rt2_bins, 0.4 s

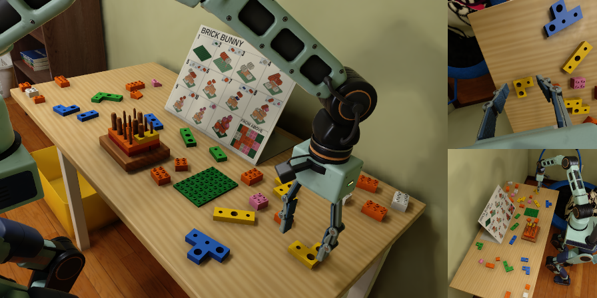R 434 -439 70, 0 1 -100, -1 100 1, 73. Base. Camera -13 -661 539, 60 60 -53, 74 -67 7

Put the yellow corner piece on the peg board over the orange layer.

0 128 128 104 128 128 128 120 128 128 128
